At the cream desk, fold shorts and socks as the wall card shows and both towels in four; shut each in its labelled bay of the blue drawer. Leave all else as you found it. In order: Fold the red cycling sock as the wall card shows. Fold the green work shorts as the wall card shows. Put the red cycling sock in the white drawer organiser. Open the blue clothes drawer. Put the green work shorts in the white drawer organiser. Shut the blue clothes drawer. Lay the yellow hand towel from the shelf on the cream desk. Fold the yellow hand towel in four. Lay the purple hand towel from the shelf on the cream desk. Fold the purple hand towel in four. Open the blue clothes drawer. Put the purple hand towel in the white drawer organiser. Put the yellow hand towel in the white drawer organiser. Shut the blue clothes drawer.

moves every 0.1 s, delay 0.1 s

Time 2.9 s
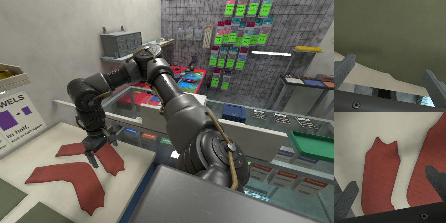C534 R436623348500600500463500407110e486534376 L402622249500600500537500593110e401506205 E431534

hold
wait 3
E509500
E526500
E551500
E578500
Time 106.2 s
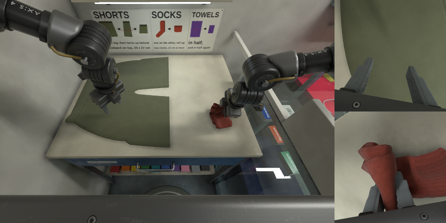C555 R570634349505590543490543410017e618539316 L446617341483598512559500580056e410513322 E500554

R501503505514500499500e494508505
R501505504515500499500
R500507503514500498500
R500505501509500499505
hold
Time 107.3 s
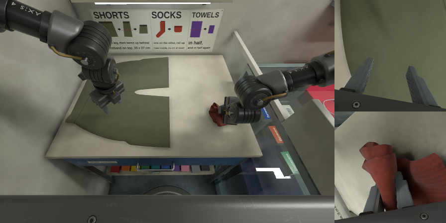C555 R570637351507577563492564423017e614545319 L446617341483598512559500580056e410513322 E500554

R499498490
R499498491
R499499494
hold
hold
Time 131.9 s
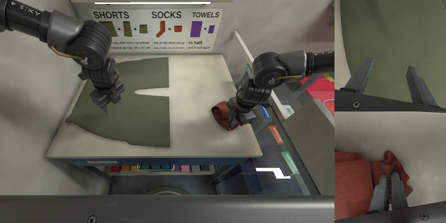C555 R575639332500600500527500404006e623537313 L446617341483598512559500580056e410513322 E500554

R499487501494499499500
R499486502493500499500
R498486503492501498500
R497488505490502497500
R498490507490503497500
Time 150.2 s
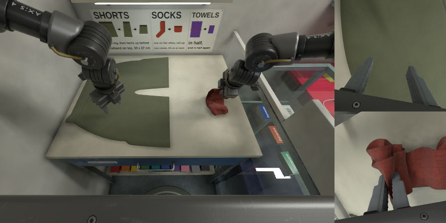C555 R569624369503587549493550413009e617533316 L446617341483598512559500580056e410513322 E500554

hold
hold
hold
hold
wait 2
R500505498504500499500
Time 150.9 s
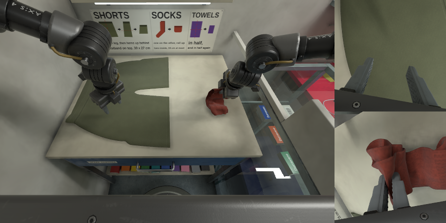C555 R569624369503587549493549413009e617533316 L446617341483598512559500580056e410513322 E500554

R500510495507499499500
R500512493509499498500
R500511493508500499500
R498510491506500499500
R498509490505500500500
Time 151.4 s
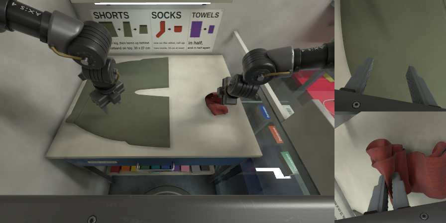C555 R568629366505581559494559420009e617539317 L446617341483598512559500580056e410513322 E500554

R499508489504500500500
R500508489504500500500
R500507489503500499500
R499507488503500499500
R498506488502500500500
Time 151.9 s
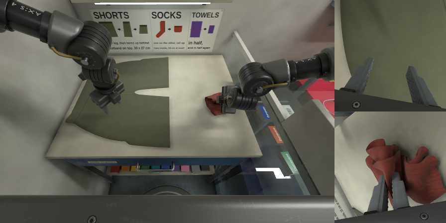C555 R568633359505577564495564424009e616543318 L446617341483598512559500580056e410513322 E500554

R498505487
R499504487e496502502
R499504486e493500504
R499504486e494503503
R499504487e496507503
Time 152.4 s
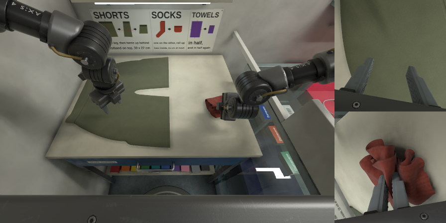C555 R567635354505576564495565424009e614544319 L446617341483598512559500580056e410513322 E500554

R500503492
hold
hold
hold
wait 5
R500498501500500500540
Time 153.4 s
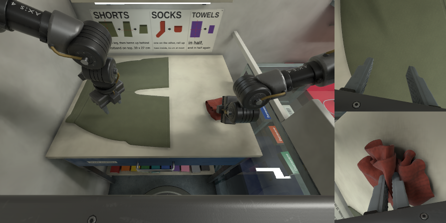C555 R567636352505576564495565424009e614545319 L446617341483598512559500580056e410513322 E500554

R500497501500500500540
R500495501500500500540
R500495501500500500527
R500496500
R500498498
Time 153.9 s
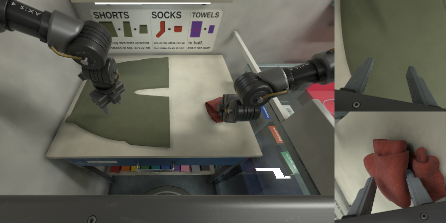C555 R567634352505576564495565424049e614544319 L446617341483598512559500580056e410513322 E500554

R500498495
R499499493
R499499495
hold
hold
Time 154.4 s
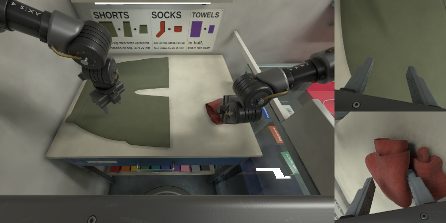C555 R567633350505576564495565424052e613543320 L446617341483598512559500580056e410513322 E500554

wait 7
R500500499
R500499495498500501500
R500497490497500501500
R499495488497500500500
R499495488497500500500
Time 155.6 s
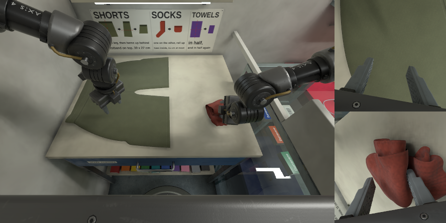C555 R567632347504579562494562422052e612541320 L446617341483598512559500580056e410513322 E500554

R499495488496500500500
R500495489495500500500
R500494489494500500500
R500492489492500501500
R499491489490500501500
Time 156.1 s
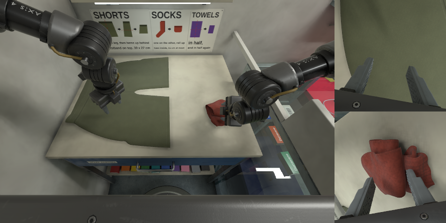C555 R567629341504585553494553416052e612536319 L446617341483598512559500580056e410513322 E500554

R499490489490500501500
R499490490490500501500
R499488491489501501500
R500485493487502501500
R500483494486503501500e507477490
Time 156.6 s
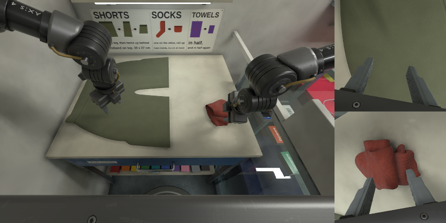C555 R566623337503592538492538408052e616528315 L446617341483598512559500580056e410513322 E500554

R500482495485503502500
R499482496486503502500
R499487497491502502500
R500495499496501501500
hold
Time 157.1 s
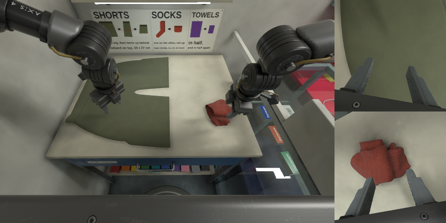C555 R566617335501598521487521403052e619522311 L446617341483598512559500580056e410513322 E500554

hold
hold
R486499509499499501540 L490501509501496502504
R472499518499498503540 L479502518501492503500
R464499524498498505540 L473502523501489504500
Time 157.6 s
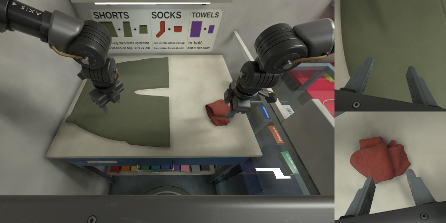C554 R561617339499598519488519403052e615522314 L442617345480597512555500583060e409514322 E500554

R463499524498498505540 L472502523501489504500
R464498523498498505540 L474501523502490504500
R465497523499497505540e476501512 L474500522502490504500
R465498523499497505540e477501511 L474501522502489504500
R464499524499498505529 L473502523501489504500
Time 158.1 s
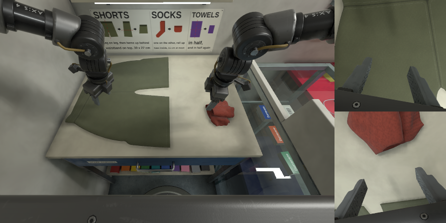C555 R544616350490598516491515402093e603524321 L430618356472596510539501592060e407516322 E500554

R464500524499498505500 L473504524501489505500
R465502524499498505500 L474504524502490505500
R465504524498498506500 L476505523502490505500
R466505523498498505500 L477506523502490504500
R468505523498498505500 L479506521501492503500
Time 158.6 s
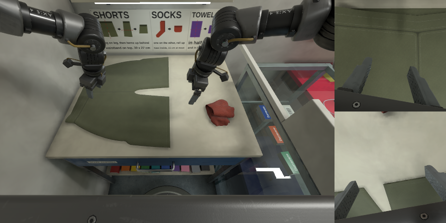C555 R526617363481597512493511401110e590529326 L417620368464593506521502598060e410522325 E500554

R470506522498498504500 L482506519501494502500
R472506522498499503500e468507507 L484505517501495502500
R472505522498499503500 L486505517501495502500
R472506523497499503500 L486505517501495502500
R472508522497498503500 L486506518501495501500e506518506
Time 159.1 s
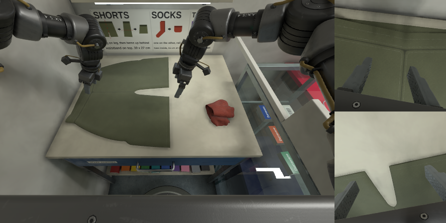C555 R510621375475597506495505400110e574534330 L408624378460592503510501599060e414528328 E500554

R473510521497498503500 L486507517501495501500e506520506
R474513520498499503500 L486509515501495501500
R476518517497499503500 L486511513501496502500
R479522513498499503500 L487514511501496502500
R485522508499499502500 L489516506
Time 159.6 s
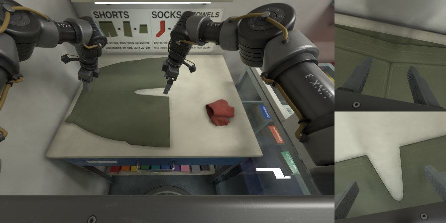C555 R499627383470595501498500400110e554543331 L402628384458591501503500600060e418538331 E500554

R490520503 L490517503
R494518500 L492516500e496519501
R495516499 L493515499
R497511500 L495510499
L498504500500500500500
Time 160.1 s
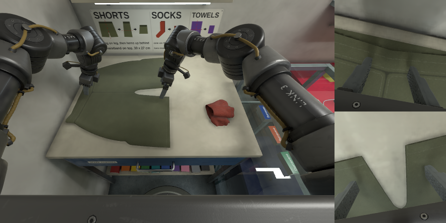C555 R496637384469595501498500400110e548551330 L398636385458591501502500600060e417546331 E500554

hold
hold
hold
hold
L499501500
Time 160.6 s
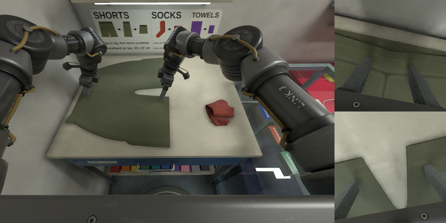C555 R496637384469595501498500400110e548551330 L398636385458591501502500600060e417546331 E500554

R500501500 L496501499
R500502500 L492502499
R499504499 L493502499
R499503500 L496503499
R499503500 L498503500
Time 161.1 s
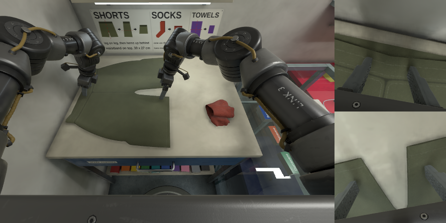C555 R496638384470595501498500400110e548552330 L396637385458591501502500600060e416546331 E500554

R499503500 L499503500
R499503499 L499502500
R499503500 L499503500
R499503500 L498503500
R498503500 L499503500
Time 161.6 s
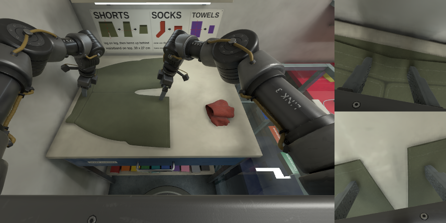C555 R495640384469595501498500400110e546553329 L395639385458591501502500600060e416548331 E500554

R499503500 L499502500
R499503500 L499502499
R499504500
L498502500
L498503500
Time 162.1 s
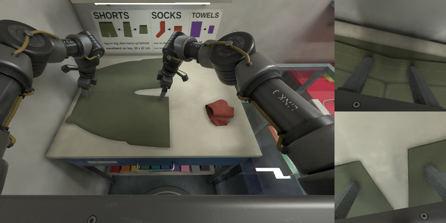C554 R494640384469595501498500400110e545554329 L395639385458591501502500600060e415548331 E500554

hold
hold
L499503500
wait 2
R499503500500500500490 L499503500500500500490
R499504500500500500490 L499503500500500500490
R499504500500500500490 L498503500499500500490
R500503500500500500490 L499503500499500500490
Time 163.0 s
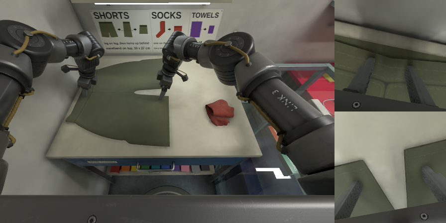C554 R494640384469595501498500400097e545554330 L394639385458591501502500600048e415548331 E500554

R500503500500500500490 L499504501500500500490
R500504501500500500490 L500504501500500500490
R500504501500500500490 L500503500500500500490
R500504501500500499490 L499504500500500500490
R500504500500500499490 L499504500500500500490
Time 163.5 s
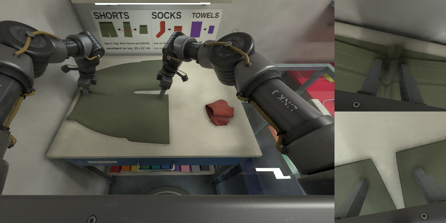C554 R494640384469595501498500400071e545554330 L394639385457590501502500600022e415548331 E500554

R500504500500500500490 L499504500499500500490
R501504501500500500490 L499503500499500500490
R501504501500500500490 L500504501499500500494
R501504501500500499490 L500504500500500500495
R500504500500500500490
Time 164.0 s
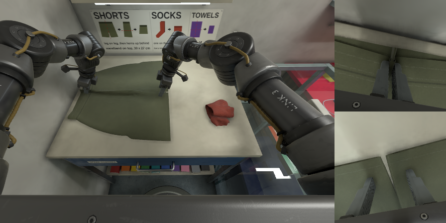C554 R494640384469595501498500400048e545554330 L394639385457590501502500600007e416548331 E500554

R500504500500500500490
R501504500500500500490 L499504500
R501504501500500499490
R501504501500501499490
R500504501499501499490
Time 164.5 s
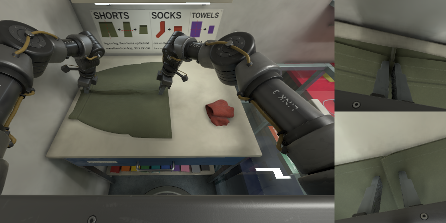C554 R494640384469595501498501400023e545554330 L394639385457590501502499600007e415548331 E500554

R500505500499500500490
R500504500500500500490
R501504500500500500493
R501505501500500500495
hold
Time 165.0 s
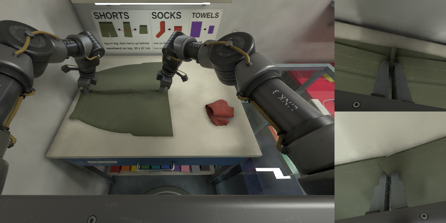C554 R494640384469595501498500400004e545554330 L394639385457590501502499600007e415548331 E500554

R501505501
hold
R501504501
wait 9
R501505500
hold
R502504501
hold
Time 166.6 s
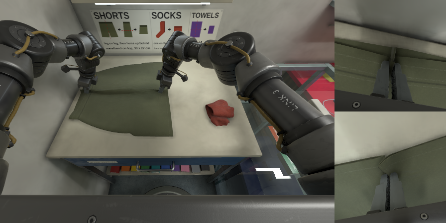C554 R494640384469595501498500400003e545554330 L394639385457590501502499600007e416548331 E500554

R501505501
hold
R501504500 L499503500
hold
L499504500
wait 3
R501505501
hold
hold
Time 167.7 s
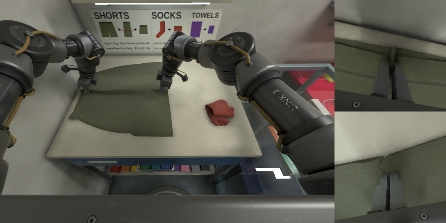C554 R494640384469595501498500400003e545554330 L394639385457590501502499600007e416548331 E500554

R501504501
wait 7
R501505501
hold
hold
R501504501
hold
hold
hold
R503496500 L501496499
R505487499 L502487498
R506480498 L503480498
R506477496 L505477497
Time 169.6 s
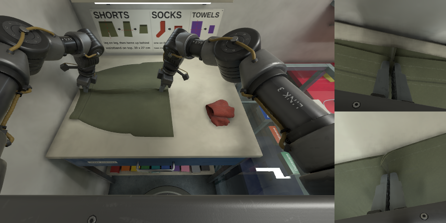C555 R496636383469595501498500400002e549550330 L395635384457590501502500600006e415544330 E500554

R505476496 L505476497
R505477497 L505477497
R505479498 L504478497
R504480498 L504480498
R503486498 L503487498
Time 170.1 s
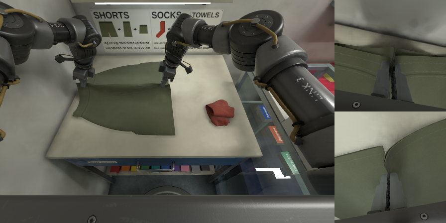C555 R498625382469595501498500400002e555542331 L398624383457590501502500600006e413536329 E500554

hold
hold
hold
hold
hold
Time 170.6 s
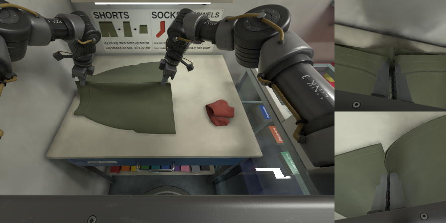C555 R498623382469595501498500400002e555541330 L398623383457590501502500600006e413535329 E500554

L500499499
R499503501 L500502500
R497509502 L499508502
R496514503 L499513504
R495515504 L499515505
